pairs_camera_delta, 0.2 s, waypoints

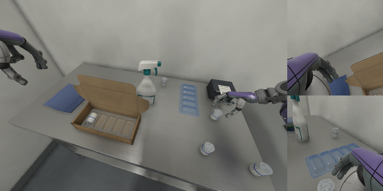R 385 70 528, -46 77 45, -49 -64 60, 54, tips 15 12 124, 24 81 125, 6 81 126, -10 40 66. L -320 -68 306, 0 68 73, 0 73 -68, 59, tips 15 -9 124, 23 -83 125, 6 -84 125, -10 -40 66. Base. Head 0 47. Camera 497, 0 -68 -73

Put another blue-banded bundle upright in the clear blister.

R: position x=-10 y=+10 z=+3 rotation rx=+0.1 ry=-0.1 rz=+0.2 grip=+1 thumb thumb_x=+0 thumb_y=+0 thumb_z=+0 index index_x=+0 index_y=+0 index_z=+0 middle middle_x=+0 middle_y=+0 middle_z=+0 ring ring_x=+0 ring_y=+0 ring_z=+0 | L: position x=+0 y=+0 z=+0 thumb thumb_x=+0 thumb_y=-1 thumb_z=+0 index index_x=+0 index_y=+0 index_z=+0 middle middle_x=+0 middle_y=+0 middle_z=+0 ring ring_x=+0 ring_y=+0 ring_z=+0
